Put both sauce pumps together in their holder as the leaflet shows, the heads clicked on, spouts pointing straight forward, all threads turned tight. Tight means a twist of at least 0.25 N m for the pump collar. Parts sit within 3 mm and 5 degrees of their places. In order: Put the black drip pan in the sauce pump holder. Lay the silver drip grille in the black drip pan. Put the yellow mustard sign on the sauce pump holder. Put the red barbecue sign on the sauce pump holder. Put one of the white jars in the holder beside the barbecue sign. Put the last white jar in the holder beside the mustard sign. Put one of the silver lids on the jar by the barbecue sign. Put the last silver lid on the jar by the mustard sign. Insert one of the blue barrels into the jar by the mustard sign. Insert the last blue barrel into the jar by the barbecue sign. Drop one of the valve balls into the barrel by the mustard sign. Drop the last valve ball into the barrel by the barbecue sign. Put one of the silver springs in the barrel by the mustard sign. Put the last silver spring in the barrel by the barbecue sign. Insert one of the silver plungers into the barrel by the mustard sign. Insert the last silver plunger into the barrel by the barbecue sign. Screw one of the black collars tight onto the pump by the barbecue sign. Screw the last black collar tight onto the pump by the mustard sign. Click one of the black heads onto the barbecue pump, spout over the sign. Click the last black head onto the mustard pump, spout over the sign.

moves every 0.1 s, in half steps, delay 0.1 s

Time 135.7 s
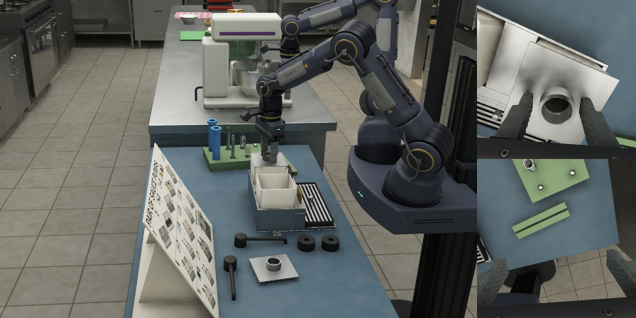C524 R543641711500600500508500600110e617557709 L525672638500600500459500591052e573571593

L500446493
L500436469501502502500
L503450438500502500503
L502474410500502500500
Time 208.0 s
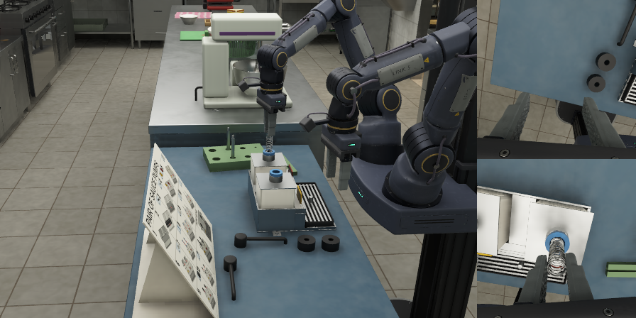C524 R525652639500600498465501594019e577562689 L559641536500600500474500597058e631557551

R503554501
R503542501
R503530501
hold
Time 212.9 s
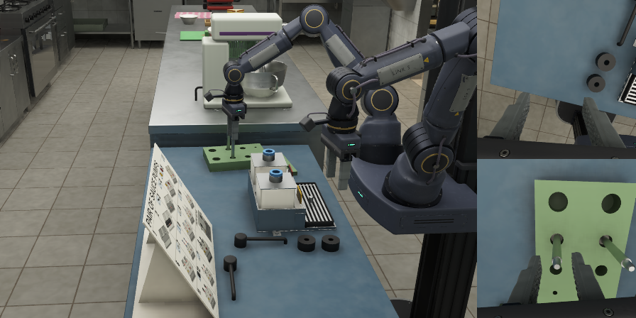C524 R496679699500600500466500594033e561577707 L559641536500600500474500597058e631557551

R503518501
R502506499500500500500
hold
R502498499500500500467
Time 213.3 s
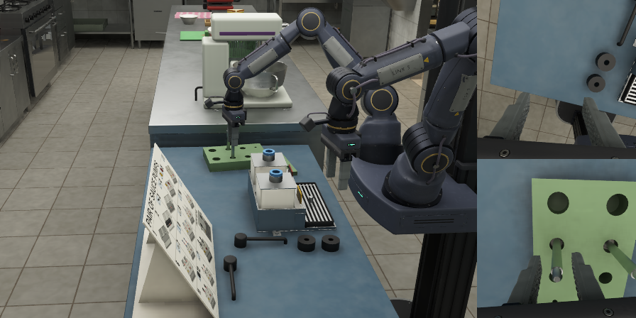C524 R496684699500600500466500594033e559579707 L559641536500600500474500597058e631557551

hold
hold
hold
hold
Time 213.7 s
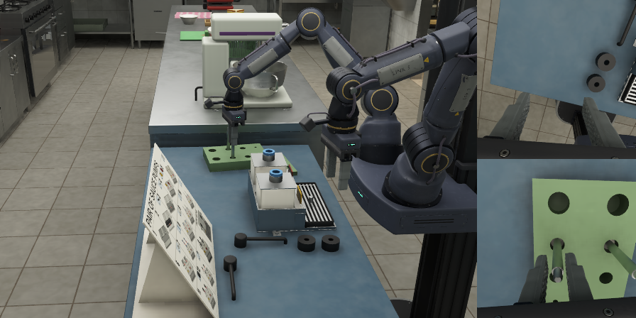C524 R496684699500600500466500594012e559579707 L559641536500600500474500597058e631557551

hold
hold
hold
R503472501
R503446501
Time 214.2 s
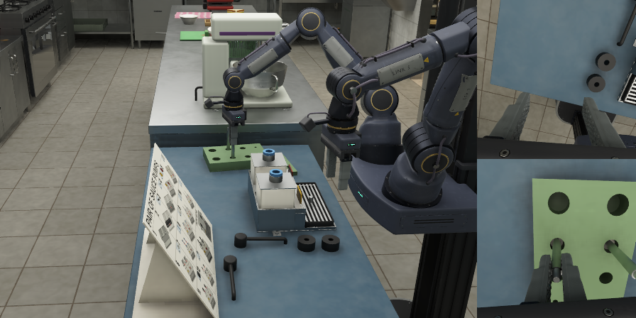C524 R496684699500600500466500594011e559579707 L559641536500600500474500597058e631557551

R501428502
R501426502
R500424500
R502424496
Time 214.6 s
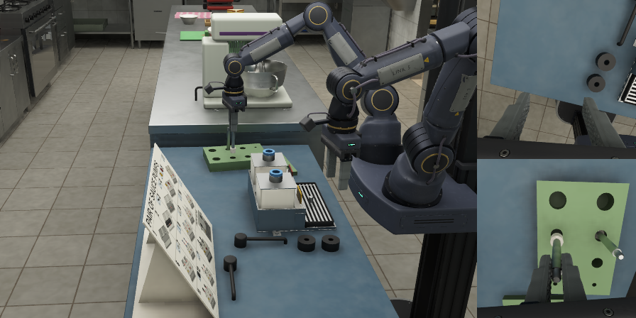C524 R496669699500600500466500594011e565575707 L559641536500600500474500597058e631557551

R505422492
R508420486
R511422468
R519428449500498500500
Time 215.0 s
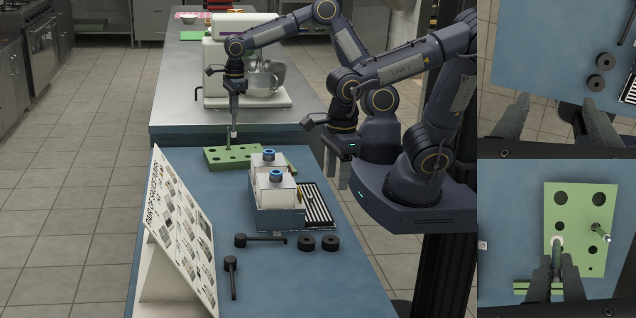C524 R497653697500600500466500594011e570570706 L559641536500600500474500597058e631557551

R526442426
R531460412500498500500
R536474397500496500500
R538484396
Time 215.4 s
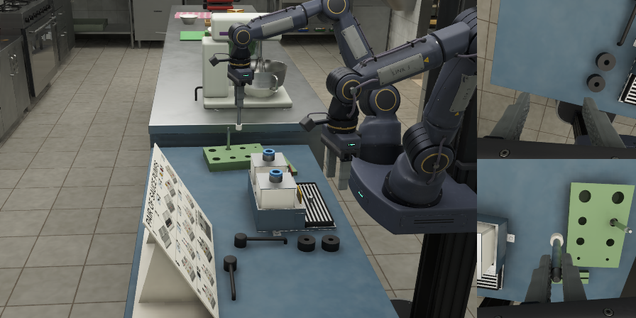C524 R502643681499600500464500593011e575565702 L559641536500600500474500597058e631557551

R538488391499496498500
R538488391e496496474
R538490391500498500500
R540490390498496501500
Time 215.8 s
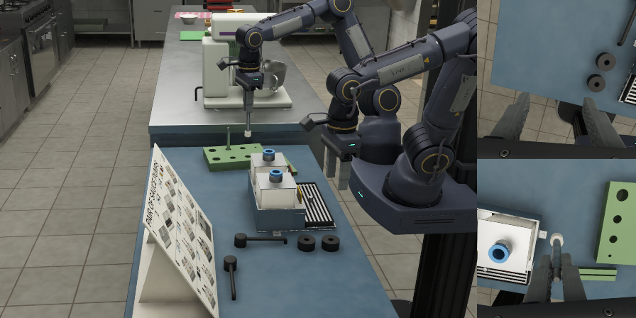C524 R509640658500600500462500593011e576563696 L559641536500600500474500597058e631557551

R539490393
R537488394500498500500
R536488392500496500500
R537490394
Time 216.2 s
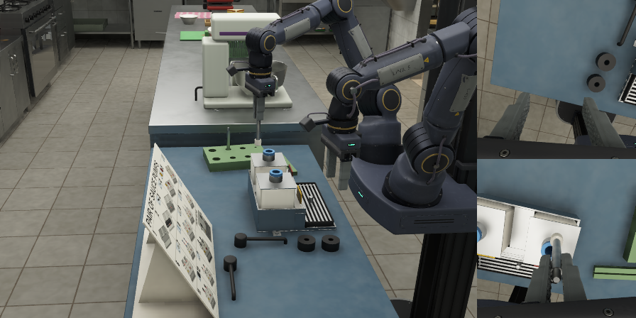C524 R517638636500600500460500592011e575563688 L559641536500600500474500597058e631557551

R537490394
R539490393498498501500
R537490394498496501500
R534494405500496500500
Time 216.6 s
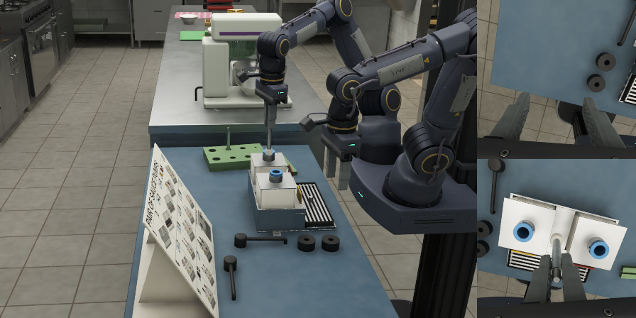C524 R524637613499600500459500591011e572564676 L559641536500600500474500597058e631557551

R525512432
R513528467
R505524492
R503508501
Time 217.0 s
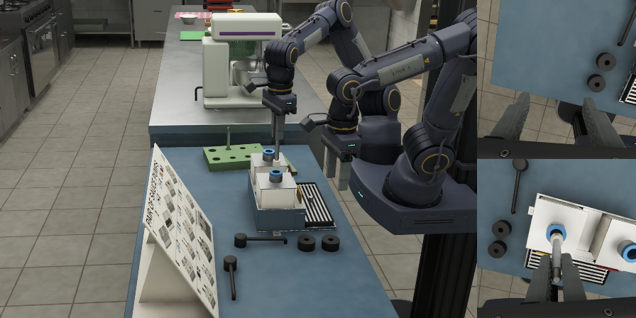C524 R528640601500600500457500590011e570566666 L559641536500600500474500597058e631557551

hold
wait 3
R503498505
hold
hold
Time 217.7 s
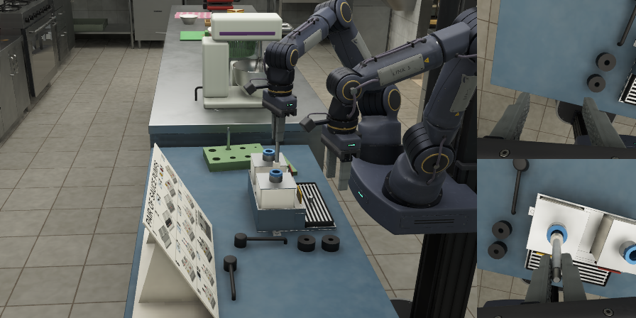C524 R528640601500600500457500590011e570566666 L559641536500600500474500597058e631557551

hold
R502510503
R500518504498500501500
R499522503
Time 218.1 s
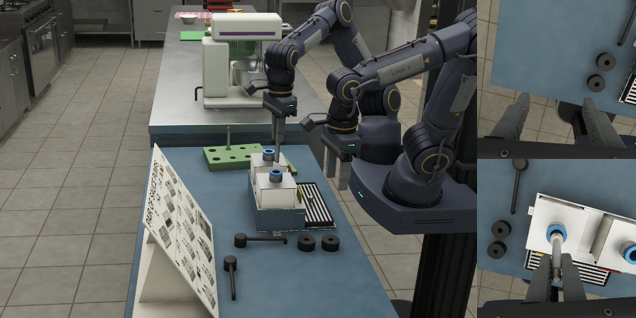C524 R528642601500600500457500590011e570566666 L559641536500600500474500597058e631557551

R501514502
hold
R502502503
hold
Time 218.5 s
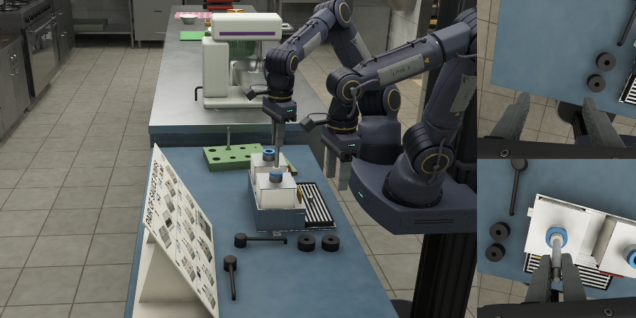C524 R528645601499600499457500590011e570567666 L559641536500600500474500597058e631557551

hold
R501520502
R501544502
R501562502
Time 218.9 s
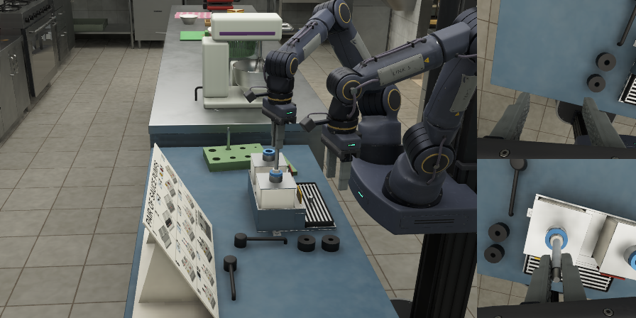C524 R528648601499600499457500590011e569567666 L559641536500600500474500597058e631557551

R501560502
R501546502
R503532501
R504516502
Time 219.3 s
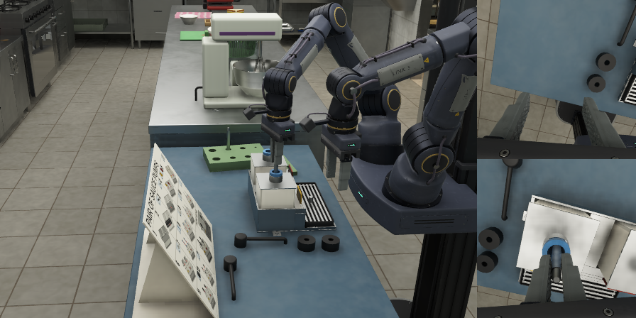C524 R528659601500600500457500590011e566570663 L559641536500600500474500597058e631557551

hold
hold
R501498502
hold
hold
R501498502500500500515
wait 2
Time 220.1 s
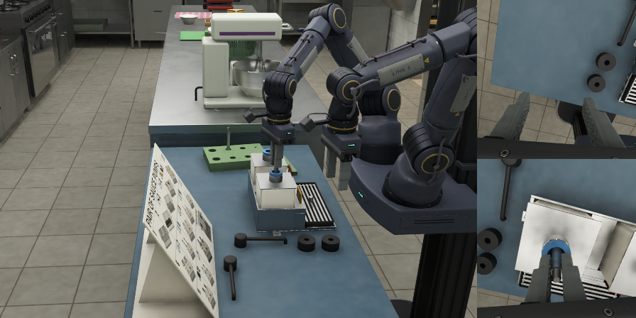C524 R528660601499600499457500590011e566570663 L559641536500600500474500597058e631557551

hold
hold
hold
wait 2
R502470503
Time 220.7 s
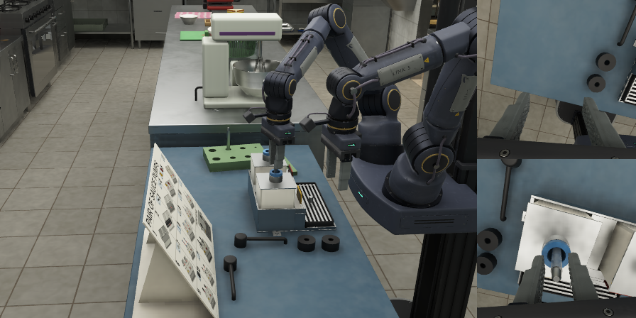C524 R528660601499600500457500590026e566570663 L559641536500600500474500597058e631557551

R501442506
R498424520
R491430540
R477460572500502500500
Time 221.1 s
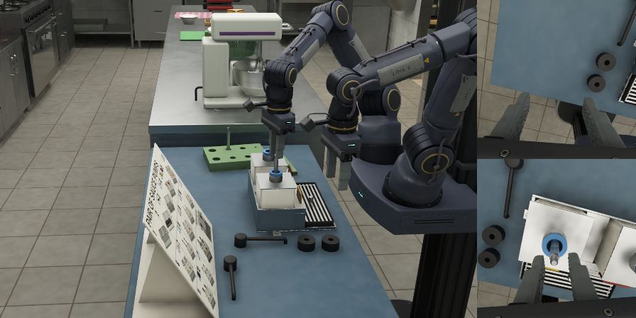C524 R528651603499600499457500590026e569568666 L559641536500600500474500597058e631557551

R471496596
R468514610500502500500
R466516615500502500503
R467516613e502500562
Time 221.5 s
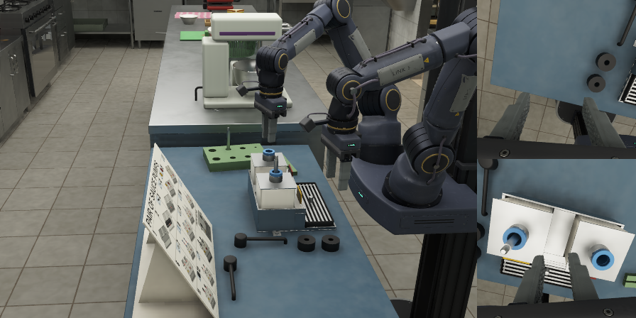C524 R522647620499600499458500591026e571565678 L559641536500600500474500597058e631557551

R467518613500504500500
R468518610
R469518609
R467518613502502499500
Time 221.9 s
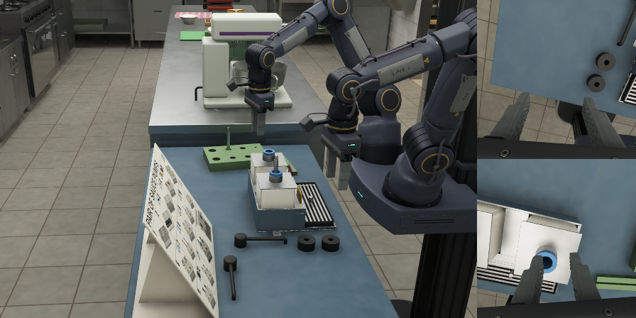C524 R515651643500600499460501592029e572564690 L559641536500600500474500597058e631557551

R468518610
R467518613501504502500
R467516613
R468516610500502500500
